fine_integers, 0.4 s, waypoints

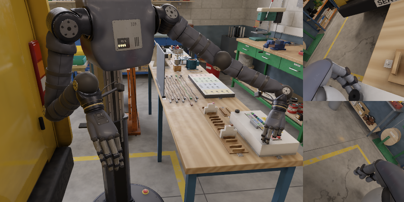R 404 -232 242, 0 0 -100, 100 0 0, 96, tips 15 -12 123, 21 106 124, 4 106 125, -13 107 122, -28 104 102. L 515 476 87, 0 0 -100, -35 94 0, 17, tips 14 -31 124, 24 -62 125, 6 -64 125, -10 -43 56, -22 -42 51. Base. Camera 926 -438 664, -75 51 -41, 56 83 0
40376,-23169,24185,22212,22213,7,9600,1495,-1208,12305,2110,10567,12423,395,10634,12532,-1254,10670,12162,-2815,10437,10222,51460,47578,8733,-5516,30895,-25,1668,1441,-3125,12356,2358,-6227,12483,590,-6360,12491,-984,-4286,5554,-2182,-4173,5067,0,0,0

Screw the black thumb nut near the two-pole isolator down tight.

40448,-23160,24156,22216,22217,1,9600,1492,-1200,12307,2113,10562,12425,393,10631,12533,-1256,10666,12164,-2816,10434,10224,51909,47602,8722,-8272,30285,-13,2012,1448,-2857,12388,2401,-6429,12482,591,-6569,12497,-995,-4309,5522,-2144,-4173,5069,-9,4,4
